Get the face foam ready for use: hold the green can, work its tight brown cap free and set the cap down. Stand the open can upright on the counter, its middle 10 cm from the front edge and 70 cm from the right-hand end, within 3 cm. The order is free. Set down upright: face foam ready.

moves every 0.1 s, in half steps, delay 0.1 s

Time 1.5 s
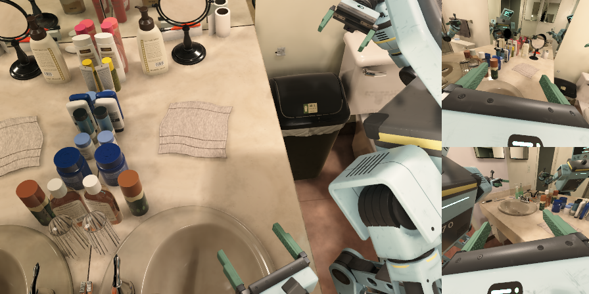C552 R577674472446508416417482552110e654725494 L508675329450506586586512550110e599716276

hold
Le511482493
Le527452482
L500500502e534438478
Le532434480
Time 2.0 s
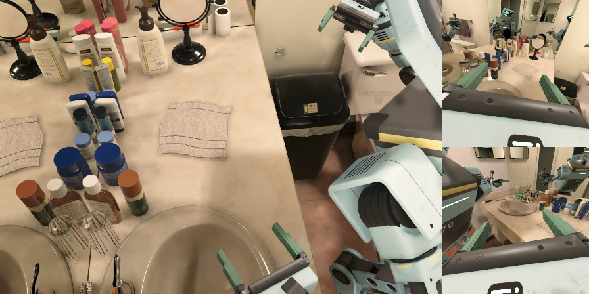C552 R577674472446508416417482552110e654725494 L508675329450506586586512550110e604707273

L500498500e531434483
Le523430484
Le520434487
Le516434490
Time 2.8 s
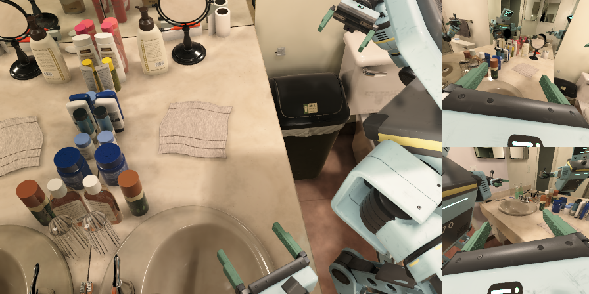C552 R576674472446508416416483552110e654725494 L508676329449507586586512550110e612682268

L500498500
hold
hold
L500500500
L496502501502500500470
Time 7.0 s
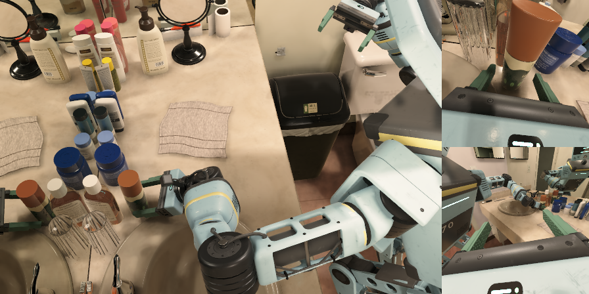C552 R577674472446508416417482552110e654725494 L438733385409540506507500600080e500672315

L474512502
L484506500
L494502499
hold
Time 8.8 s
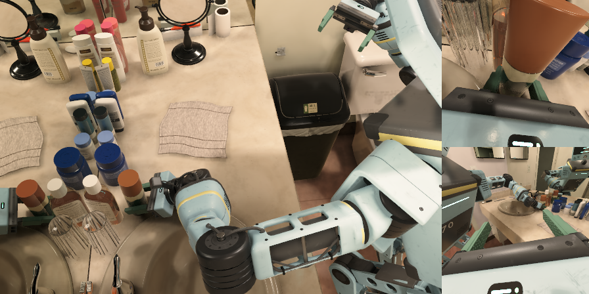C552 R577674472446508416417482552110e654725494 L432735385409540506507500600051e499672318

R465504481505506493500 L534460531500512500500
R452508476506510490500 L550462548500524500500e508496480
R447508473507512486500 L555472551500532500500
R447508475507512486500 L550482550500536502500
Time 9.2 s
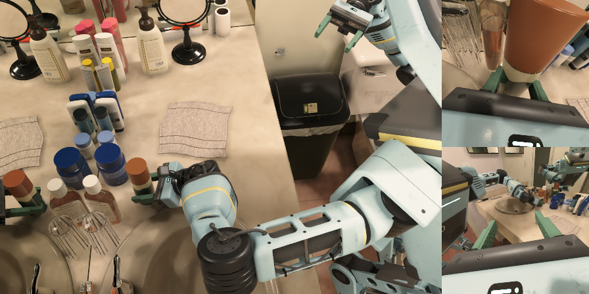C552 R568675467442515420419486557080e649722495 L441727393410541517519500598051e500670314

R448510477509514486500 L547488547502538502500
R450508479509514486500 L547492545502538500500
R454508480509514486500 L544494541500538500500
R456508479507514486500 L544494541500538500500
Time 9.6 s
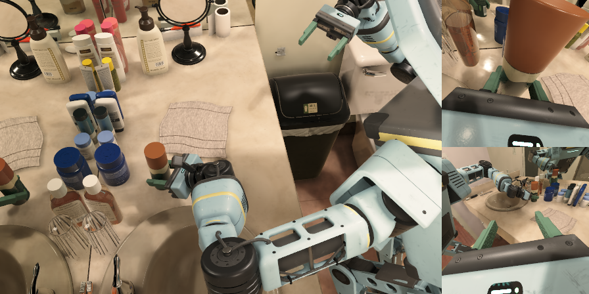C552 R557676463437525426423490563080e645718496 L450725402417541539542500591051e502670311

R459508481507514486500 L544496539500536500500
R459508481509514486500 L543498537500536500500
R459510483509514484500 L543498537502538500500
R459510483509514484500 L543498535502538500500
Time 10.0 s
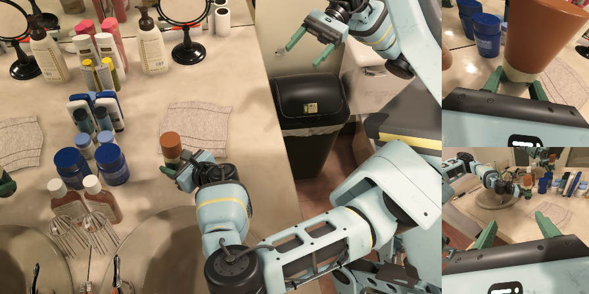C552 R547679458433538436430495571080e637711496 L461725412433541562568500573051e504670307

R461510482509512486500e464478494 L540500534500536500500
R461510482507512486500 L543500535500536500500
R459510483507514486500 L543500535500538500500
R459510483509514486500 L544498533502538500500
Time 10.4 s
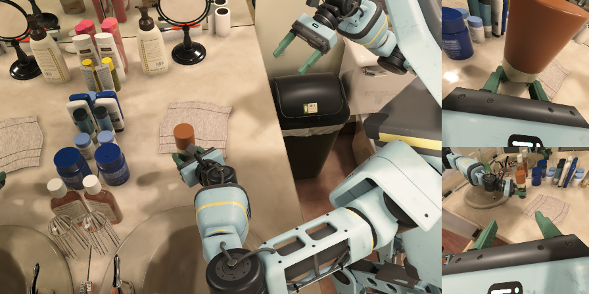C552 R539681455433548444435498576080e631707495 L469725418451541577584500554051e504670306

R461512482509514486500 L544500533502536500500
R461512482509514486500 L544502533500536500500
R459514483509514486500 L545500535500538500500
R459514481507512486500 L547500535500538500500
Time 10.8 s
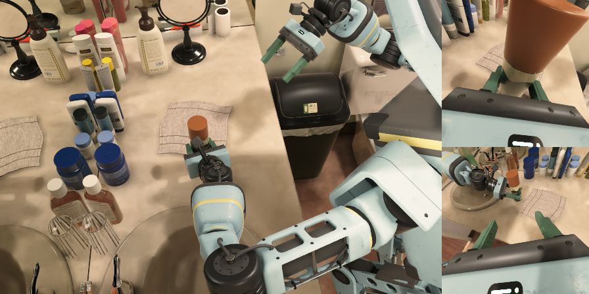C552 R529683450433560456445500583080e620699492 L480725427477541588597500525051e502670310

R458516479507512486500 L548504532500536500500
R456518479509514486500 L551502534502536500500
R454522480509514486500 L553502535502536500500
R454524480507512486500 L554502537500536500500
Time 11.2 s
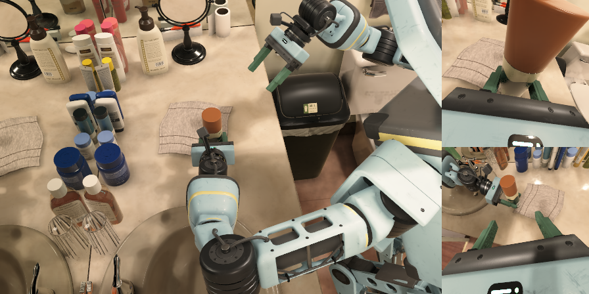C552 R520687447436569465452500588080e614694488 L490726434500541591600500500051e501672314

R461526482506510488500 L551502536500532500500
R468524487505508493500 L546502531500526500500
R480518492505506495500 L534502523500518500500
R488512494 L522500516502512500500
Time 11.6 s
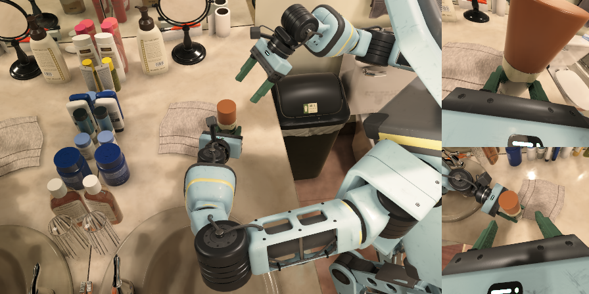C552 R511693443441576474460500592080e605689481 L502727442523541588597500474051e497674324

L510500506
L502500502
hold
hold
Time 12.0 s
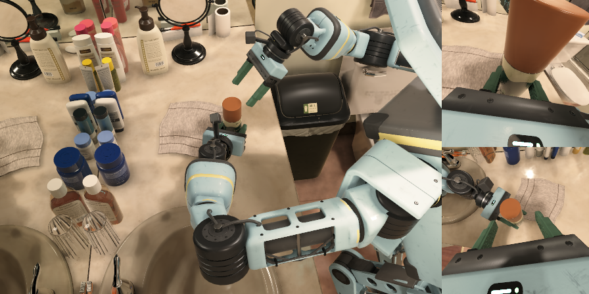C552 R510694442441577475460500592080e605689480 L504727443527540588596500471051e497675324

R495506497
R490512492
R484524483
R479532478
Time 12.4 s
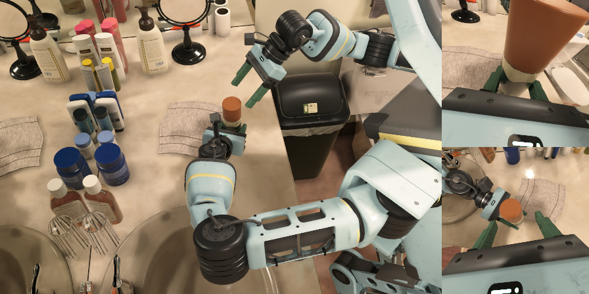C552 R509695441441577475460500592080e605690479 L504727443527540588596500471051e497675324

R475536479
R473536481
R476532485
R481528490
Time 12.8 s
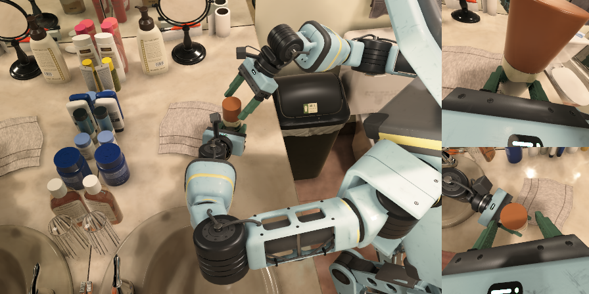C552 R503704437441577474460500592080e601692474 L504727443527540588596500471051e497675324

R487518495
R493510497
R497504497
hold
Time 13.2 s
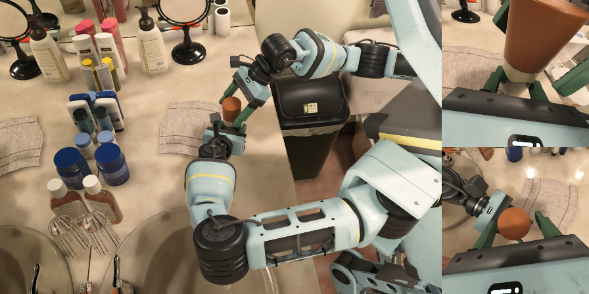C552 R500707435441577475460500592080e601693472 L504727443527540588596500471051e497675324

R500500500
R500500500500500500460
R500500500500500500460
R500500500500500500460
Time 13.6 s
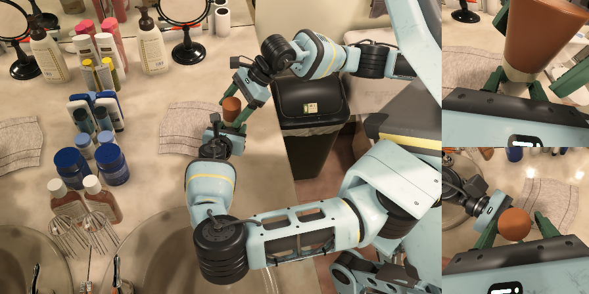C552 R500707435441576475460500592070e601693472 L504727443527540588596500471051e497675324

R500500500500500500460
R502498498500500500490
R502500498500500500490
R502500498500500498490
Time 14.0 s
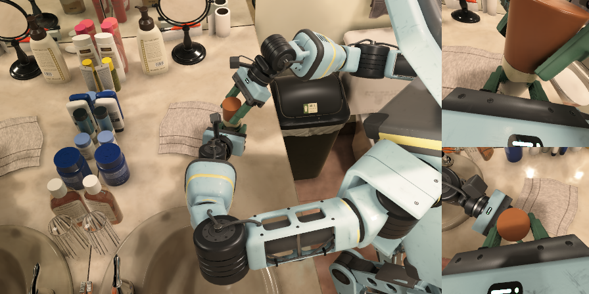C552 R500707435441576475461499592052e601693472 L504727443527540588596500471051e497675324

hold
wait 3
R502494498
R502490498
R502484498
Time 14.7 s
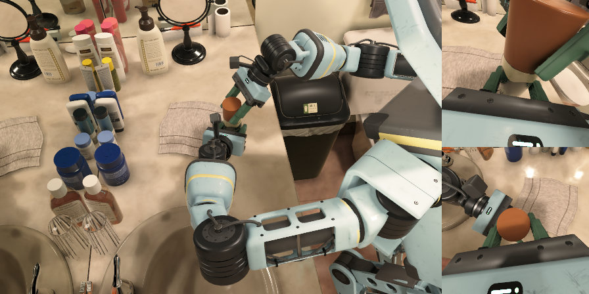C552 R500707435441577475461499592052e600693472 L504727443527540588596500471051e497675324

R502478498
R502470498
R502464498
R500472502
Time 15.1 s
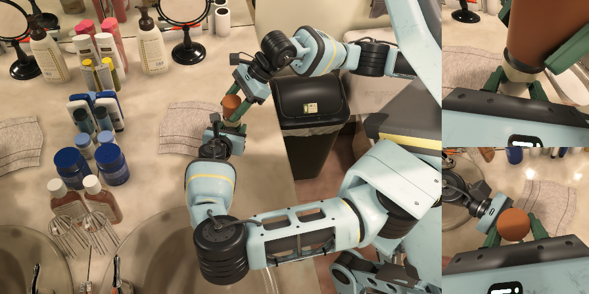C552 R500703435441577475461500592052e600690472 L504727443527540588596500471051e497675324

R500470502
R500468500e495486495
R500468500
R500474500
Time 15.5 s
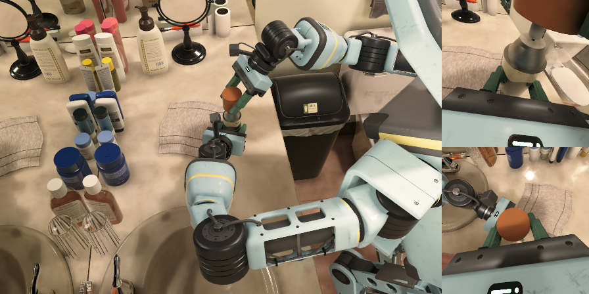C552 R500697435441577475461500592052e599687471 L504727443527540588596500471051e497675324

R500480500
hold
hold
R500500500
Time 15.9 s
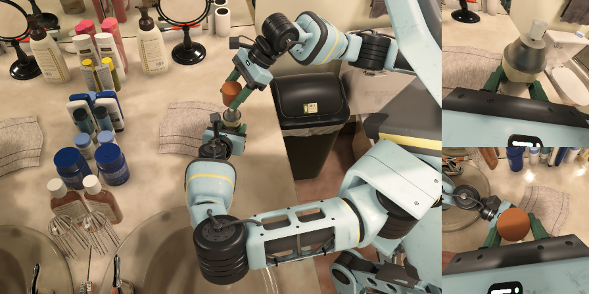C552 R500692435441577475461500592052e598684471 L504727443527540588596500471051e497675324

hold
L502500498
L508500488
R502500502 L517500476
R513504501 L531498454
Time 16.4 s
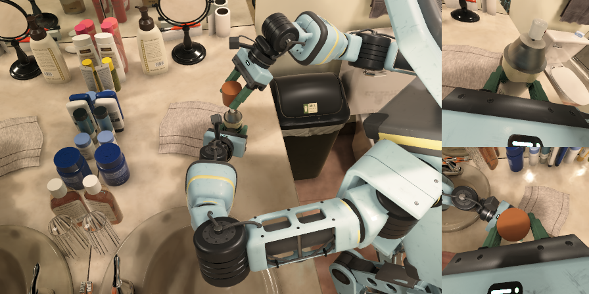C552 R500692435441577475461500592052e598684471 L505727442526540588596500471051e498675323

R525512502 L541500435
R534538505500504500500 L547502428
R536568506500506500500 L546504430
R528584504500506500500 L543510435
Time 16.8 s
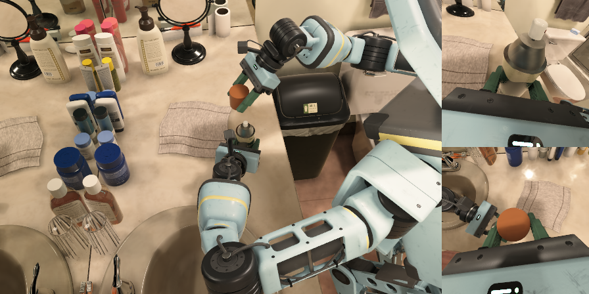C552 R507701436440577477463500593052e603692476 L515728426526540588596500472051e504674307

R515588503500508500500 L538518442
R507590503500508500500 L526526459
R505590503500508500500 L512532479
R503592503500508500500e522556489 L505528493
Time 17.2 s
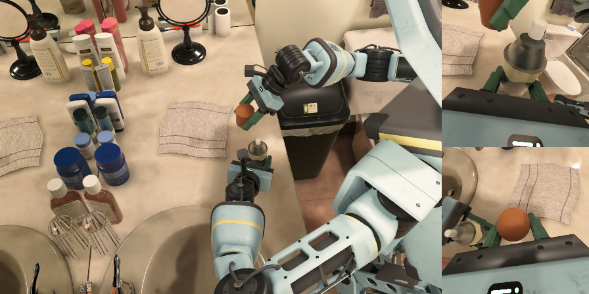C552 R509720437439577480469500595052e609704477 L521733417527540588596499471051e508676299

R500588502500508500500 L502518500
R500578500500506500500 L500508500
R500564502500504500500
R502544500
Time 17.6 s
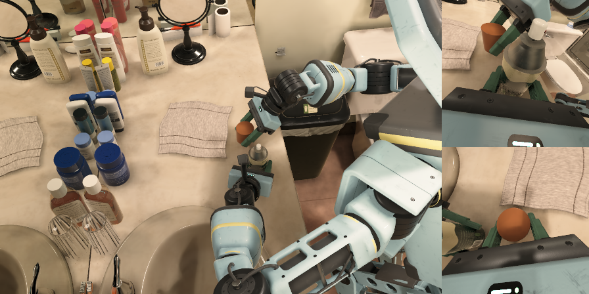C552 R509736437438577483473500596052e612712475 L521735416527540588596499471051e508677300

R500526500
R500512500
hold
hold
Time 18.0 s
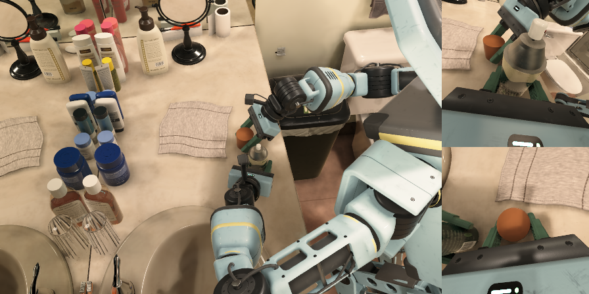C552 R509741437438577483473500596052e613715474 L521735416527540588596499471051e508677300

R500502500 L500502500
R500506500 L500506500e495494505
R500508500 L500508500
R500500500 L500500500
hold
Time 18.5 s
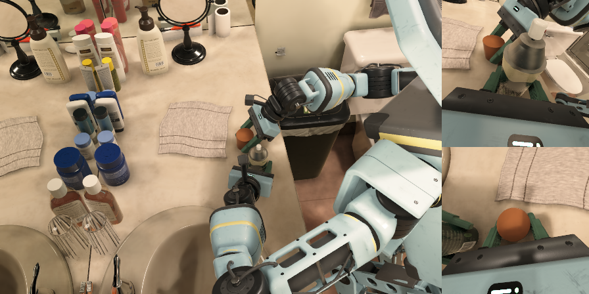C552 R509742437438576483473500596052e613716474 L521736416527541587596500471051e507676301

hold
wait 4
R500502500
R500506500
R500510502
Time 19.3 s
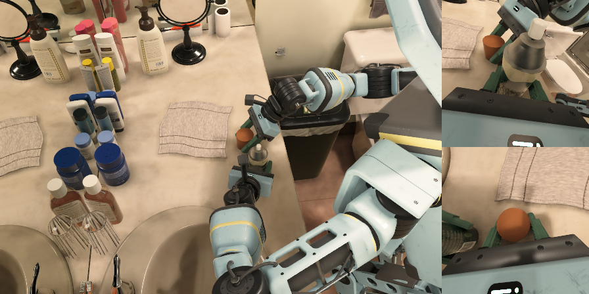C552 R509742437438576483473500596052e613716474 L521736416527540587596499471051e507676301

R500500500
hold
R500500500
hold
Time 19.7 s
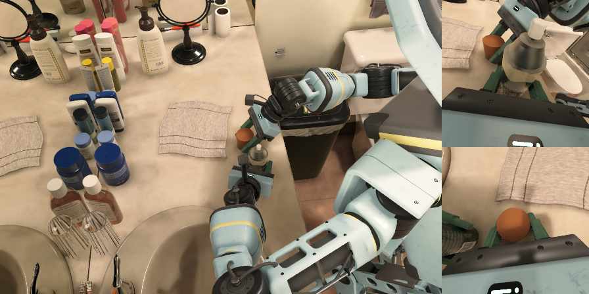C552 R509742437438577483473500596052e613715474 L521736416527540587596499471051e507676301

hold
hold
R500500500500500500526 L500500500500500500527
hold
hold
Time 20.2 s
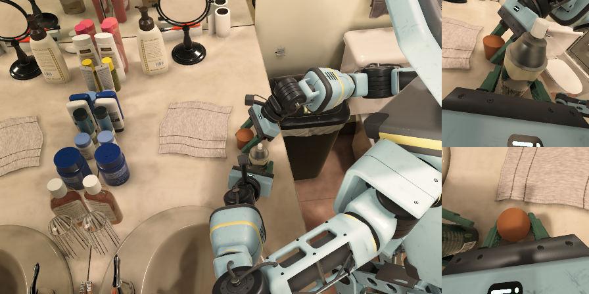C552 R509742437438577483473500596060e613716474 L521736416527541587596499471065e507676301

hold
R502498502 L500498498
R509488504 L497494488
R518474506 L493486477
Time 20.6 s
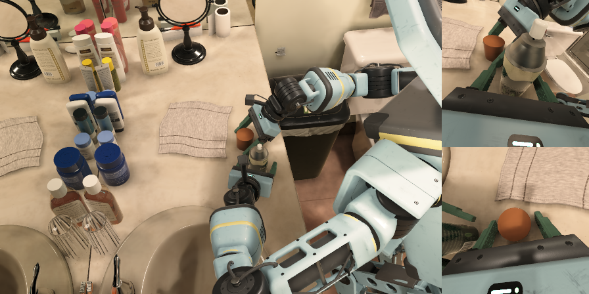C552 R510741437438577483473500596078e614715475 L521736415527540587596499471078e508676299

R528454508 L489472459
R537438510 L486460446
R539428510 L483452444
R535428509 L485450450e560522441
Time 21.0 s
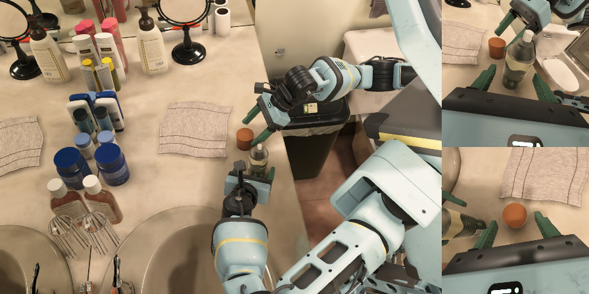C552 R518728439438577483473500596078e617712481 L518727405527540588596499471078e518677286

R524436507 L487454462e549520456
R517448504 L491460471
R511464504 L496472482
R507480503 L498482490
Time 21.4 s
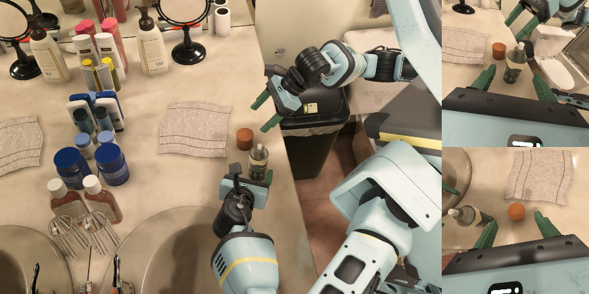C552 R522717440438577483473500596078e617708484 L516719399526540588596499472078e526680280

R502490502
hold
L500500500
hold
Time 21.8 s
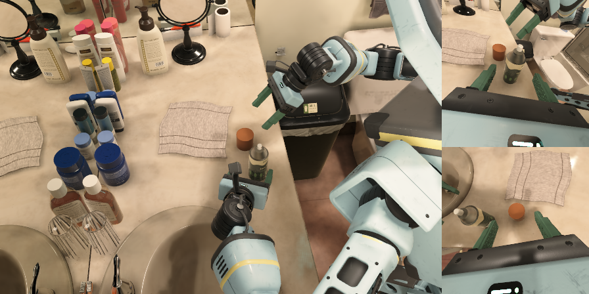C552 R523715441438577483473500596078e617707484 L516718398527540588596499471078e528681278

hold
hold
hold
hold
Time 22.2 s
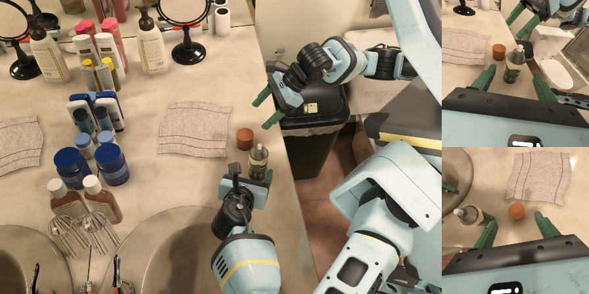C552 R523715441438577483473500596078e617707484 L516717398527540588596499471078e528681278

hold
hold
hold
hold
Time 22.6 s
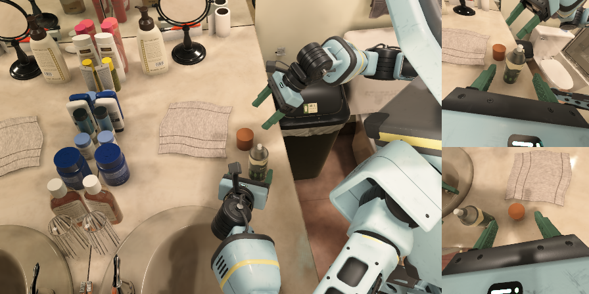C552 R523715441438577483473500596078e617707484 L516717398527540588596499471078e528681278

done
